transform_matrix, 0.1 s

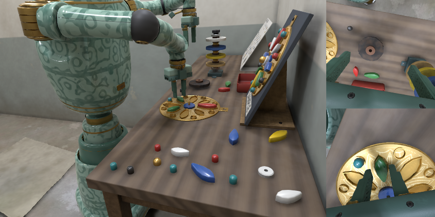R 375 112 37, 1 0 -100, 65 76 0, 32. L 353 359 221, 1 0 -100, 0 100 0, 110. Base. Camera 709 -757 388, -40 82 -41, 91 40 -8
right matrix: -0.762 0.648 0.006 0.375 0.648 0.762 -0.003 0.112 -0.006 0.002 -1.000 0.037; gripper: 0.032
left matrix: -1.000 0.000 0.011 0.353 0.000 1.000 0.002 0.359 -0.011 0.002 -1.000 0.221; gripper: 0.110
base: 0.000 0.000 0.000

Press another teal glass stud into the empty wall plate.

right matrix: -0.733 0.680 0.005 0.374 0.680 0.733 -0.003 0.080 -0.006 0.001 -1.000 0.060
